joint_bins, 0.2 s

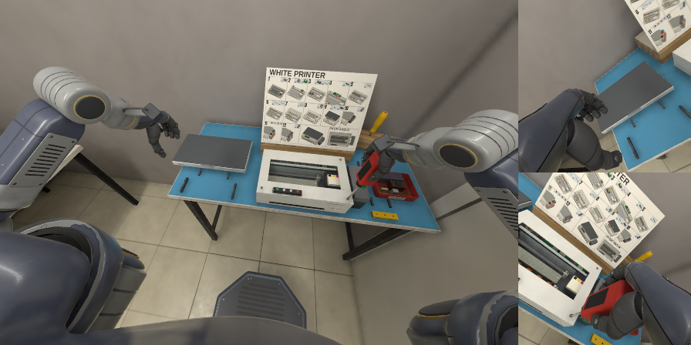R joints 68 79 -67 120 66 -89 42, 442 -249 1052, -1 0 -100, 100 4 -1, 36, tips 15 20 124, 21 70 125, 4 71 125, -12 70 121, -28 65 109. L joints 81 82 -64 114 74 -85 28, 439 331 1073, 0 0 -100, -100 0 0, 65, tips 15 -7 124, 21 -86 126, 3 -87 125, -12 -87 122, -27 -88 109. Torso joints 577. Base. Camera 105 12 1430, 60 9 -80, 15 -99 0

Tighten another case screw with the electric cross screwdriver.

128 128 128 129 127 128 129 55 127 128 128 128 128 128 128 128 128 128 128 128 128 128 128 128 128 128 128 128 128 128 173 128 128 128 128 128 128 128 128 128 128 128 128 128 128 128 128 128 128 128
